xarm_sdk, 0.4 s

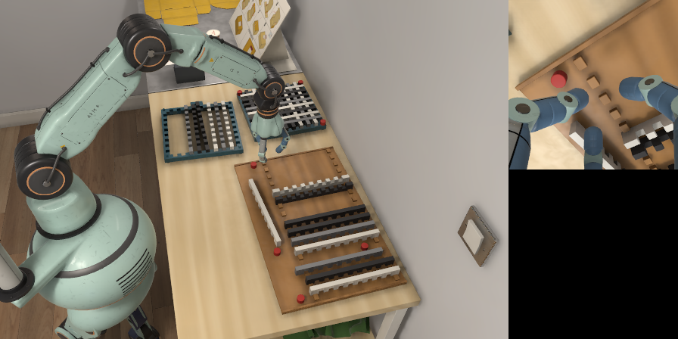R -338 -497 84, -1 -2 -100, -96 26 0, 38, tips 0 -13 146, 29 17 146, -29 17 146. Base. Camera -852 399 1073, 37 -59 -72, -85 -53 0
arm.set_servo_cartesian([-337.7, -496.9, 84.1, 180.0, -1.0, -105.3])
arm.set_gripper_position(226)
arm.move_thumb(0.0, -13.4, 146.3)
arm.move_index(29.1, 16.6, 146.2)
arm.move_middle(-29.2, 17.0, 146.1)
base.move(0.0, 0.0, 0.0)

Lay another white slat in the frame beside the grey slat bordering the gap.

arm.set_servo_cartesian([-428.5, -496.4, 80.9, 179.9, -0.6, -121.6])
arm.move_thumb(0.0, -12.9, 146.3)
arm.move_index(29.3, 16.6, 146.2)
arm.move_middle(-29.1, 16.8, 146.1)
